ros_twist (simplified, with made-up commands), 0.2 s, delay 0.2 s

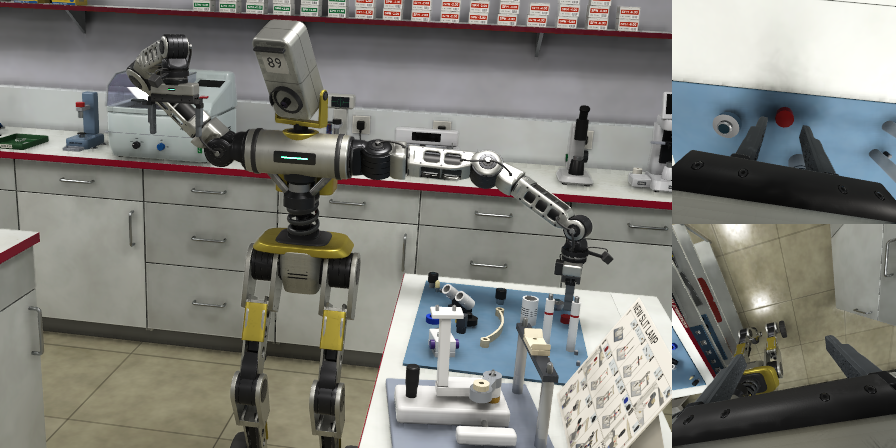R 301 -269 483, 0 0 -100, 0 -100 0, 110. L 141 766 64, 0 0 -100, 99 -15 0, 46. Base. Camera 2252 471 846, -95 -15 -28, -17 98 4

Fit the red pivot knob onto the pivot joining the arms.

right_twist: {linear: {x: 0.000, y: 0.000, z: 0.000}, angular: {x: 0.00, y: 0.00, z: 0.00}}
right_gripper: {position: 0.110}
left_twist: {linear: {x: 0.002, y: -0.001, z: -0.069}, angular: {x: 0.00, y: 0.00, z: 0.00}}
left_gripper: {position: 0.046}
cmd_vel: {linear: {x: 0.000, y: 0.000}, angular: {z: 0.00}}
